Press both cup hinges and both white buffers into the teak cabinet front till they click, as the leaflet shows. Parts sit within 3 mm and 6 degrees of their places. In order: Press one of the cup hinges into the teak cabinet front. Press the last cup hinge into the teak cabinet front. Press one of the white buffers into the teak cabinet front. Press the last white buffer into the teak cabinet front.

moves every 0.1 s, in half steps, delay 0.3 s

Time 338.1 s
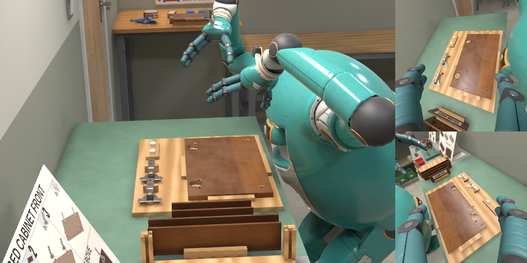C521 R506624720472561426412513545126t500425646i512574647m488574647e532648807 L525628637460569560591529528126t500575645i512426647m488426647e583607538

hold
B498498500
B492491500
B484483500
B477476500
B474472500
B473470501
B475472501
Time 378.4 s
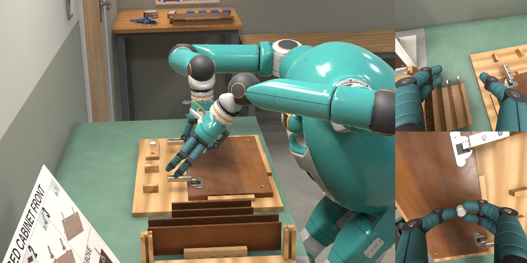C521 R505676670500600500401500513009t500485629i512511631m488511631e488629741 L489651598438577515523500597070t500544646i512457646m488457647e594610559

R579502437500492498500
R579504435500492500500
R577518437500490500500
R568530445498490500500
R550532460498492500500t500504499m500495497
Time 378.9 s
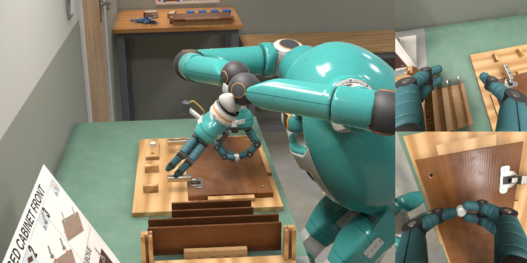C521 R525676654500600500400500505009t500485629i512511631m488511631e493628723 L489651598438577515523500597070t500544646i512457646m488457647e594610559

R529526475498494500500
R515516489
R504506498
hold
hold
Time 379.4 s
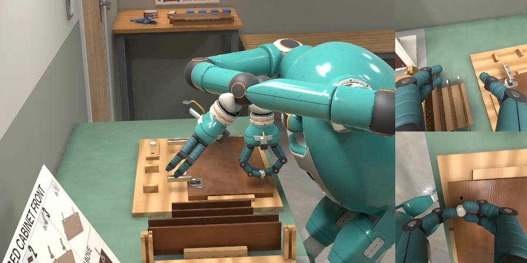C521 R539683643499600500400499497009t500485629i512511631m488511631e501631707 L489651598438577515523500597070t500544646i512457646m488457647e594610559

hold
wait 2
R497508488
R493514478
R495514484
R498510498
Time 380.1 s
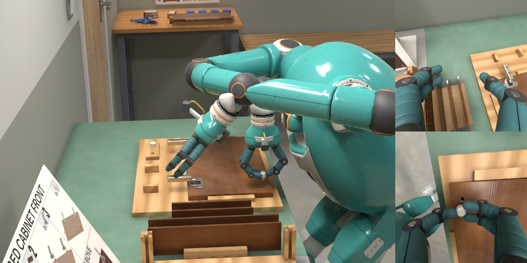C521 R539683643500600500400500497009t500485629i512511631m488511631e501631707 L489651598438577515523500597070t500544646i512457646m488457647e594610559

R500508506
R500508506
R500510502
R500512500
hold
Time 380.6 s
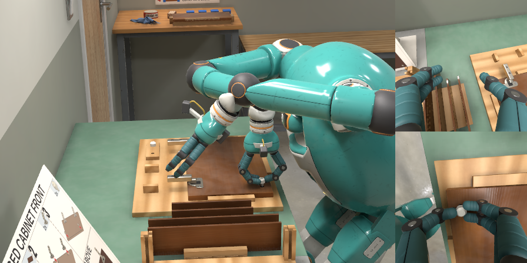C521 R538687641500600500400500497009t500485629i512511631m488511631e502632705 L489651598438577515523500597070t500544646i512457646m488457647e594610559

hold
hold
R500502500t500502499i500497498m500497498
R500504500t500500499i500499500m500499500
R500500500t500498500i500502500m500502500
R500494500t500497500i500503500m500503500
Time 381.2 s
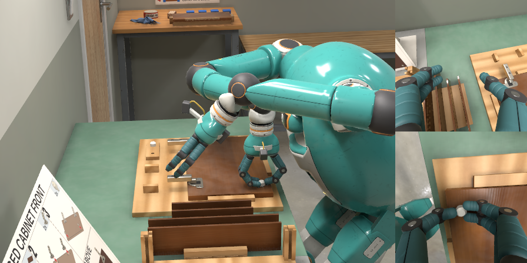C521 R538688641500600500400500497009t500485629i512511631m488511631e502634706 L489651598438577515523500597070t500544646i512457646m488457647e594610559

R500484500t500496500i500505500m500505500
R498478500t500493500i500509500m500509500
R482482499t500496500i500508500
R466494499
R472508499
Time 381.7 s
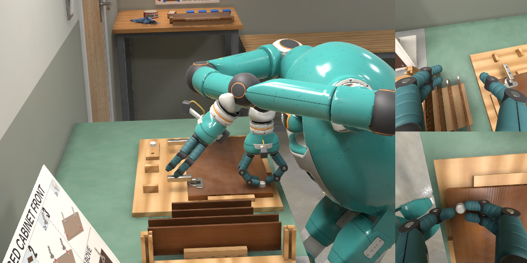C521 R538686641499600499400499497017t500481629i512514631m488515631e502633706 L489651598438577515523500597070t500544646i512457646m488457647e594610559

R490518500
R500520500
R500520500
R498520500t500499503
hold
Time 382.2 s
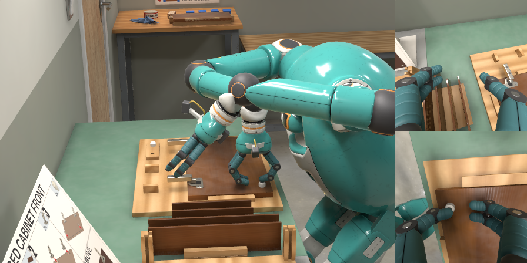C521 R533687640500600500400500497026t500478628i512521631m488521631e501633707 L489651599438577515523500597070t500544646i512457646m488457647e594610559

R498500500t500498505
R502486500t500497506
R516486501
R530492501t500499501
R528504501t500501499
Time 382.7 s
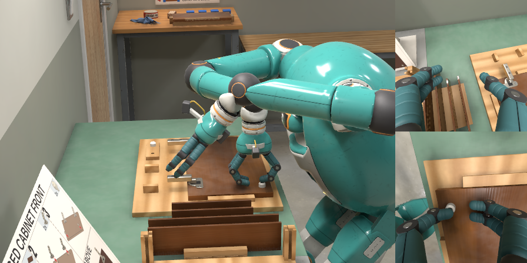C521 R534686640500600500400500497027t500477630i512521631m488521631e501633707 L489651598438577515523500597070t500544646i512457646m488457647e594611559

R518516501t500501498
R506522500
R500518500
R500510500
hold
